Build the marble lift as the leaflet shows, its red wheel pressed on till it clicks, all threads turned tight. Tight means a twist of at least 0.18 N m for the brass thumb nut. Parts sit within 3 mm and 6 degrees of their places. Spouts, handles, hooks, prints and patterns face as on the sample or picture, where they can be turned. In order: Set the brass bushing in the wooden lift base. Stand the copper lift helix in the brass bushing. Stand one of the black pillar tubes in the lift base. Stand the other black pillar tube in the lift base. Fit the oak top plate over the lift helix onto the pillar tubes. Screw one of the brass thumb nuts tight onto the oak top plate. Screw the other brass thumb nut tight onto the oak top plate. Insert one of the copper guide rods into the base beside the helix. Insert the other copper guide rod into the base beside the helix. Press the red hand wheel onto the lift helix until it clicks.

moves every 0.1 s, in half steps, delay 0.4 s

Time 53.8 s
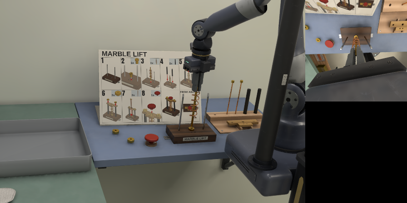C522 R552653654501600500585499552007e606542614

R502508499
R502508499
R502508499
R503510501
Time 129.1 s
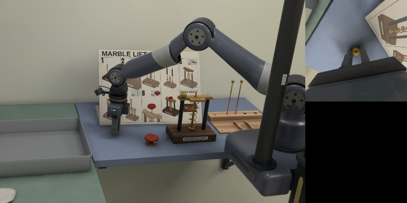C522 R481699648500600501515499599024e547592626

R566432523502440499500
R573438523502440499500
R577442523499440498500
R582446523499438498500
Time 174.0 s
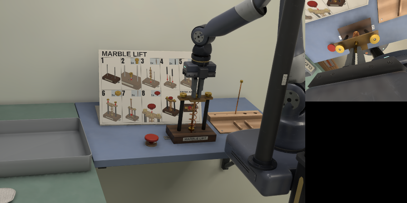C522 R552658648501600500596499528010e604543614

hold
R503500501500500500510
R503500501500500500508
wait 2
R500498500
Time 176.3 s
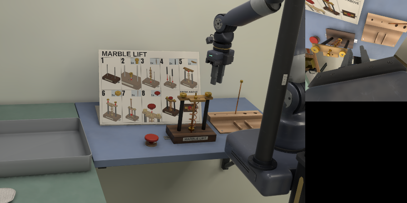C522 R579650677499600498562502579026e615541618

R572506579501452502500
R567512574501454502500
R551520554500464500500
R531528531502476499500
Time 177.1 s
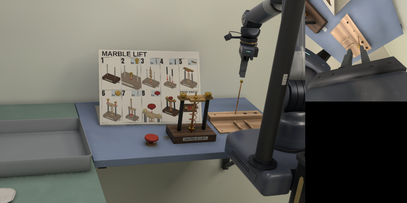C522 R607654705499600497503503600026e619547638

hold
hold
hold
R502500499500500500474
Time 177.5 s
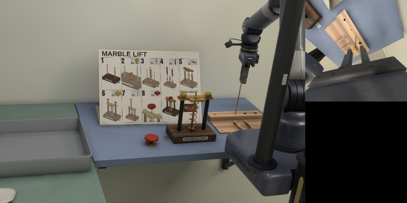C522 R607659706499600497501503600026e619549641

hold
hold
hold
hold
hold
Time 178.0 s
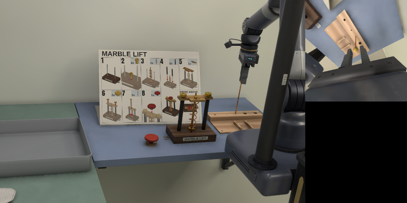C522 R607659706499600497501503600018e619549641

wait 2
R500480500
R500458500
R501438497
R498426492
R484418479
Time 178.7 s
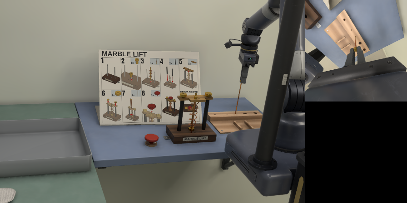C522 R607659706499600497501503600010e619549640

R469416462
R457422448502500499500
R449430439
R445440432
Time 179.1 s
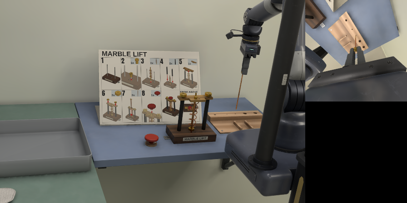C522 R606645705499600498501502600010e620545631

R443448429
R440452426500500500500
R437456425
R436460424500500500500
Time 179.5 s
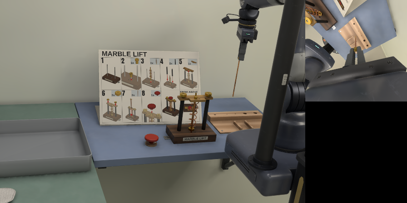C522 R595627692500600499501501600010e620541616

R436462424
R436466424
R436472424500500500500
R434478420
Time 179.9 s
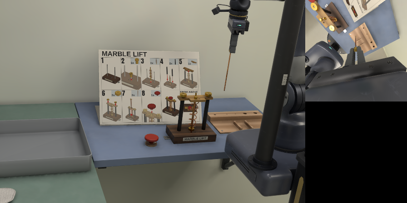C522 R582619678500600500502500600010e623539605

R437488425
R448502440
R462518457
R480528477
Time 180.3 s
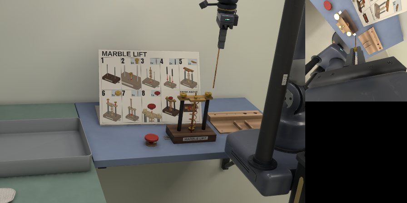C522 R566611659501600501502499600010e625539600

R493530492500500500500
R499520498
R502510499
hold
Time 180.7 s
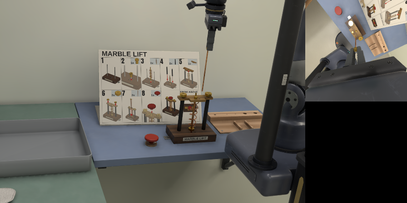C522 R558614649501600501502499600010e625539600

hold
hold
R501502502
R501506502
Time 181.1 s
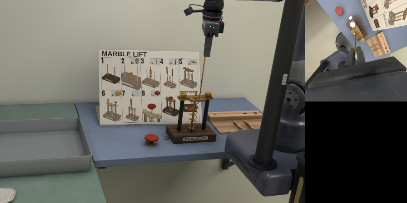C522 R557617649501600501502499600010e624539601

R503510501
R503510501
R502510499
R502510499
R502508499
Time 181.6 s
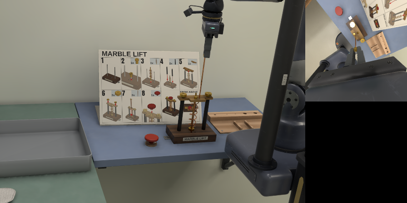C522 R557618649501600501502499600010e624539601

hold
hold
R503498501
hold
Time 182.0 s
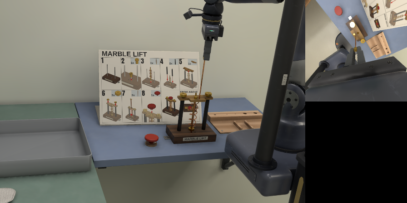C522 R557621649501600501502499600010e623539601

hold
R502526499
R502556499499500498500
R503576501
R501582502
R502584499
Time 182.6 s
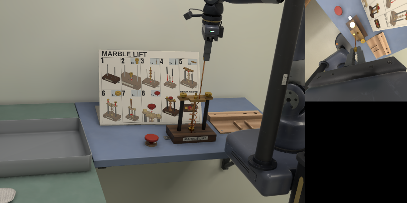C522 R557621649501600501502499600010e623539602

R502582499
R503572501
R503558501
R502530499
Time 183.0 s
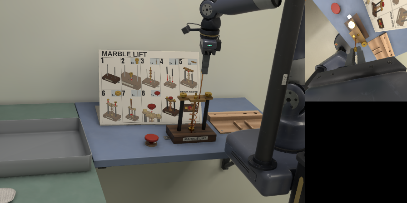C522 R557640649502600500501500600010e616540606

R502510499
hold
hold
hold
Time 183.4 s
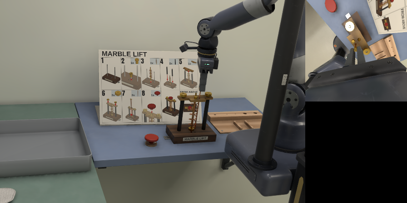C522 R557653649502600500501500600010e610541611

R503502501
R503508501
R503512501
R502512499
R503510501
R503510501
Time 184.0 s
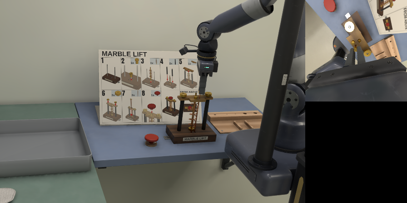C522 R557654649501600500501500600010e609541611

R503510501
R503510501
R503510501
R503510501
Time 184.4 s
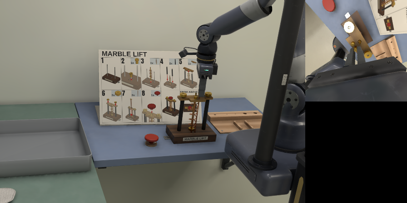C522 R557656649501600500501500600010e608541612

R503506501
hold
hold
R503500501500500500510
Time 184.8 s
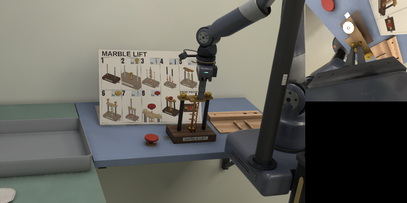C522 R557659649501600500501500600010e606542613

R503500501500500500508
R502498499
hold
hold
hold
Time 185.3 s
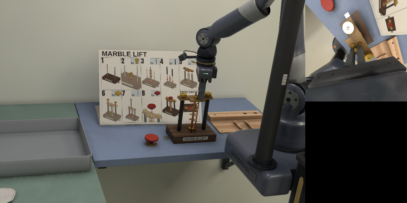C522 R557659649501600500501500600018e606542613

hold
hold
R503480501501500502540
R497462499501500502540
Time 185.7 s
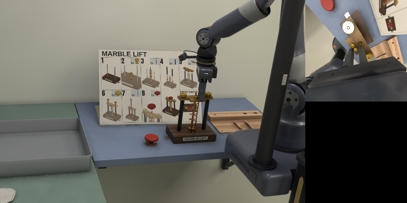C522 R557659649502600500501500600018e606542613

R482462492500504500540
R461472483500508500540
R434480473500514500532
R412486462500518500500
R403500458498520501500
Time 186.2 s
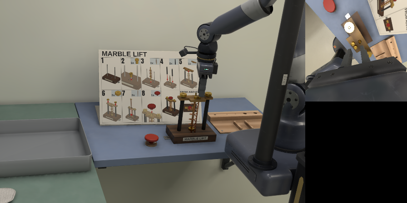C522 R555653649501600501502499600036e609541611

R405516457498520501500
R412538462498518501500
R421558466501518502500
R437578474501520502500
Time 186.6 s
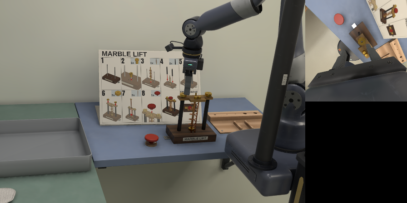C522 R537650642501600501515499599068e600543612

R451592479499520503500
R468602488499518503500
R480604493499518503500
R491602496500518500500
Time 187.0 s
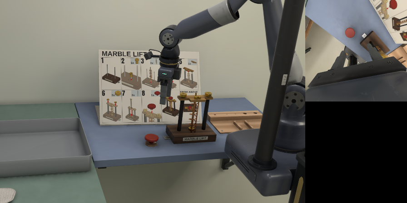C522 R519665634501600501530499595068e583551613

R498594497500514500500
R501574497
R502546499499502503500
R503522501
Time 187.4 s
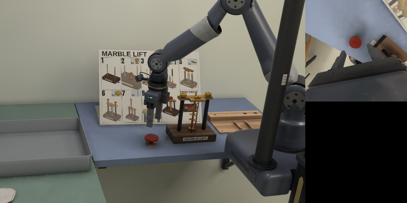C522 R514685632501600501541499591068e567562616

R503506501
hold
hold
R502498499500500500460
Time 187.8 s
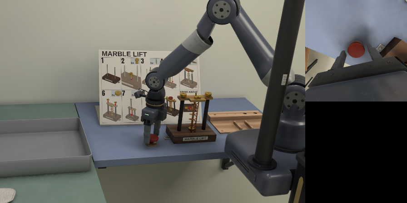C522 R514697632500600500544500590068e561568618

R502498499500500500460
R503498501500500500460
R503498501500500500460
R502498499500500500490
R502498499500500500490
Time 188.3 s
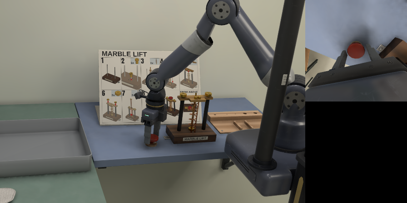C522 R514697632500600500544500590053e561568618

R500500500500500500490
R501500502
hold
hold
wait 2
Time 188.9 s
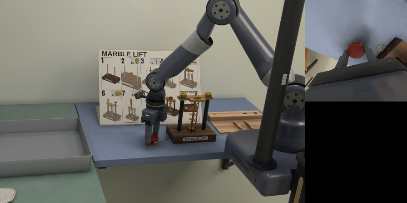C522 R514697632500600500544500590050e561569618

R502478499
R503454501
R505428502
R508412502
R516402507
R524400514
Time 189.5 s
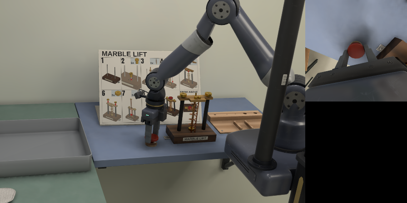C522 R514694632500600500544500590050e564566618

R537404520
R547408526
R557420532
R566428536
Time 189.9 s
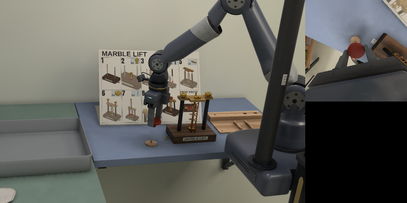C522 R516675633500600500545500590050e576555615

R575440543
R579450547
R581462546
R580474544
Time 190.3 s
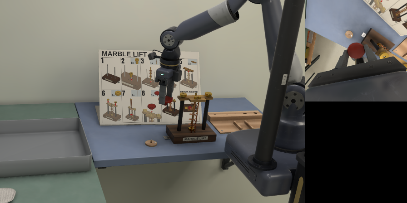C522 R527656639500600500545500590050e593546613

R564492535
R546510524
R527524515
R511528507
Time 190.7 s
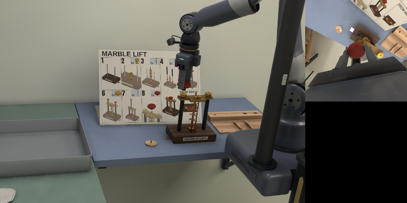C522 R544646649500600500545500589050e607542611

R503518501
R502506499
hold
hold
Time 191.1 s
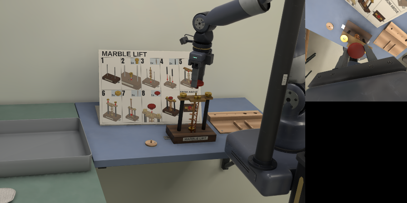C522 R553649654501600500545500590050e608541613

R500502500
R501506502
R503508501
R502510499
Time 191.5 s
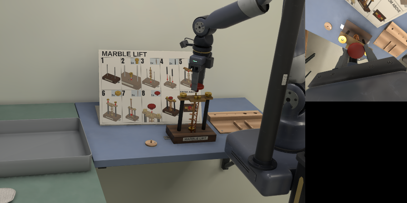C522 R553650654501600500545500590050e608542613

R502508499
R502508499
R503508501
R503508501
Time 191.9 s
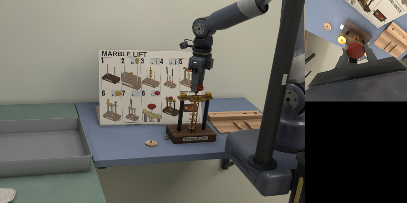C522 R552652654501600500545500589050e607542614

R503508501
R502508499
R502506499
hold
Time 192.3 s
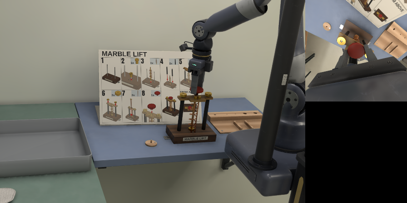C522 R553654654501600500545500590050e606542614

hold
R502506499
R502510499
R503514501
R503518501
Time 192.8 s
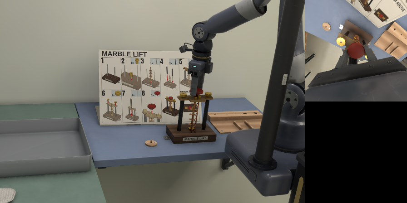C522 R552655654500600500545500590050e605542615

R503520501
R502522499
hold
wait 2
R504514500
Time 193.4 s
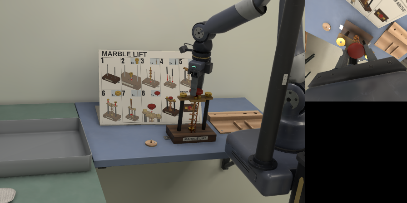C522 R552655654501600500545500590050e605543615

R504506500
R503500501
R502494499
hold
R502494499
hold
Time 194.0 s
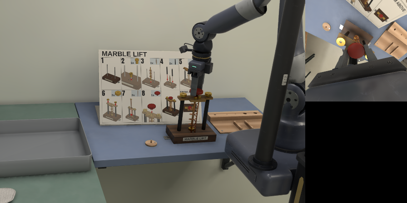C522 R553655654500600500545500590050e605543615

hold
R503502501
R503504501
hold
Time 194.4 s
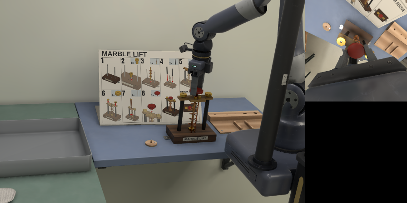C522 R552655654501600500545500590050e605542614

hold
hold
R502500499500500500512
hold
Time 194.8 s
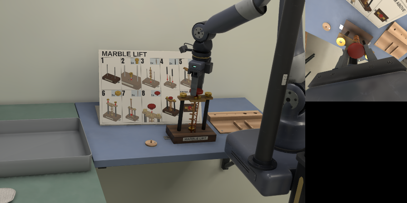C522 R552655654501600500545500590050e605542615

hold
hold
hold
hold
R503474501
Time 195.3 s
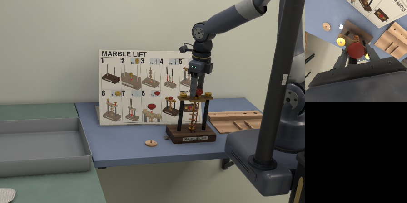C522 R552655653501600500545500590062e605542615

R502448499
R506428490
R510424476
R515426457
R519440444
R520458445
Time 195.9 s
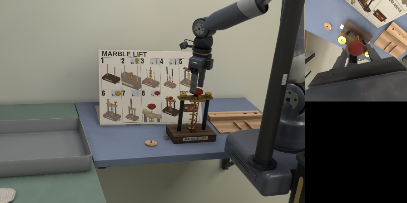C522 R553646653501600500545500589062e610541611

R515476457
R510490476
hold
hold
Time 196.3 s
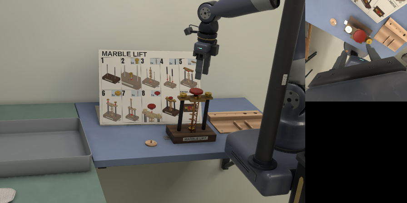C522 R556633643500600501545499589062e622539602

hold
hold
hold
hold
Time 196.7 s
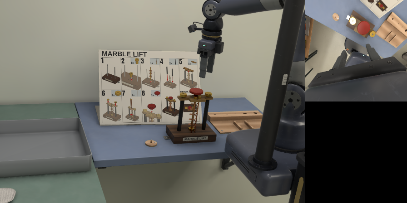C522 R557631639501600500545499589062e624539600

hold
hold
hold
hold
